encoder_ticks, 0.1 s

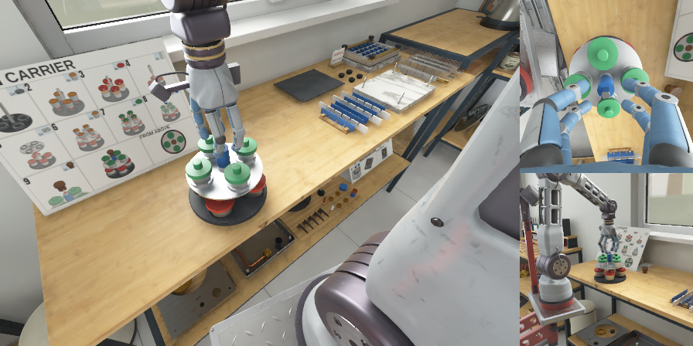R joints -15 -1 124 0 57 5, 658 94 175, 0 0 -100, 99 16 0, 47, tips 18 -32 146, 18 31 147, -18 31 147, -18 -32 147. Torso joints 352. Base. Camera 304 159 462, 62 -26 -74, -39 -92 0
1879,2034,3461,2048,2695,2109,47,18,-32,146,18,31,147,-18,31,147,-18,-32,147,352,0,0,2048

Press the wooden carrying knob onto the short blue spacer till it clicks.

1889,2041,3411,2048,2738,2097,47,19,-31,146,18,32,146,-18,31,146,-18,-32,147,352,0,0,2048
